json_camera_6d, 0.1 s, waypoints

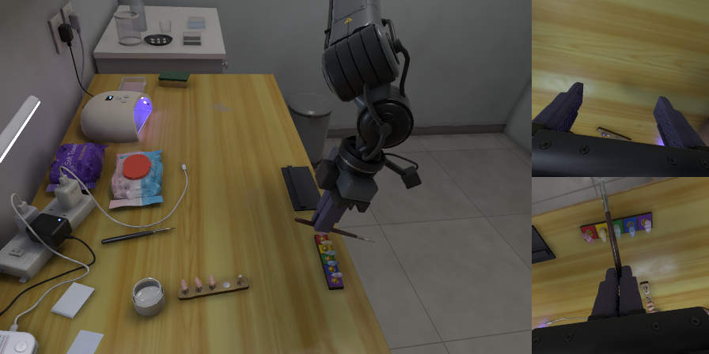R 96 75 608, -30 75 58, 11 64 -76, 7. L 42 300 311, -18 78 60, 16 63 -76, 94. Base. Camera 540, 7 -77 -63
{"right": {"position": [0.096, 0.075, 0.608], "rotation": [0.946, 0.168, 0.277, 0.111, 0.635, -0.764], "gripper": 0.007}, "left": {"position": [0.042, 0.300, 0.311], "rotation": [0.970, 0.047, 0.237, 0.156, 0.629, -0.762], "gripper": 0.094}, "base": [0.000, 0.000, 0.000]}

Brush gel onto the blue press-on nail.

{"right": {"position": [0.040, 0.087, 0.580], "rotation": [0.907, 0.251, 0.339, 0.110, 0.635, -0.765], "gripper": 0.007}, "left": {"position": [0.041, 0.300, 0.310], "rotation": [0.970, 0.048, 0.237, 0.156, 0.629, -0.762], "gripper": 0.094}, "base": [0.000, 0.000, 0.000]}
